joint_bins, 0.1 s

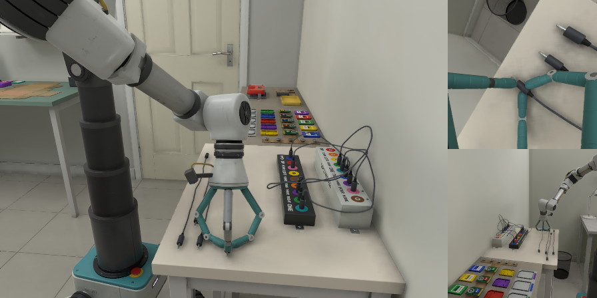R joints 64 46 -114 101 47 -72 -28, 491 -327 -16, 8 -35 -93, -20 91 -36, 15, tips 0 -17 167, 11 6 167, -11 6 167. Torso joints 514. Base. Camera 611 -817 426, -24 90 -38, 97 25 0

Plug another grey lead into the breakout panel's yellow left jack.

128 129 128 129 128 127 128 20 128 130 127 128 128 127 128 128 128 128 128 128 128
